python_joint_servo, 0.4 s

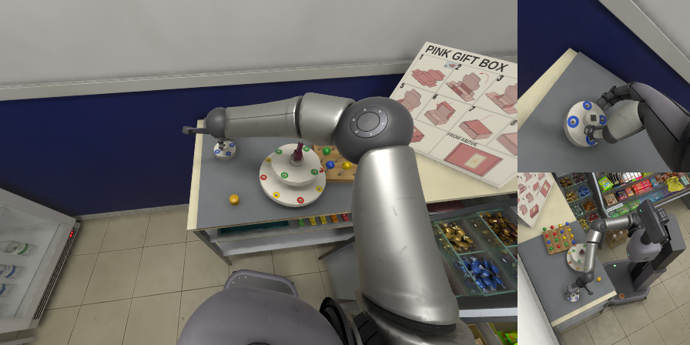R joints 117 -5 60 83 -99 -51 100, 521 195 59, 0 20 -98, 100 2 0, 38, tips 13 14 104, 20 64 105, 6 64 106, -8 34 55. Torso joints 711. Base. Head 9 56. Camera 121 11 511, 55 9 -83, 16 -99 0
arm.servo_j([2.041, -0.092, 1.055, 1.448, -1.729, -0.887, 1.745])
arm.gripper.move(0.038)
arm.move_thumb(0.013, 0.014, 0.104)
arm.move_index(0.020, 0.064, 0.105)
arm.move_middle(0.006, 0.064, 0.106)
arm.move_ring(-0.008, 0.034, 0.055)
torso.move(0.711)
base.move(0.000, 0.000, 0.000)
head.move(0.160, 0.983)

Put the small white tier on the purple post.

arm.servo_j([2.017, -0.111, 1.025, 1.442, -1.758, -0.867, 1.787])
arm.gripper.move(0.024)
arm.move_thumb(0.013, 0.021, 0.104)
arm.move_index(0.020, 0.058, 0.105)
arm.move_middle(0.006, 0.057, 0.105)
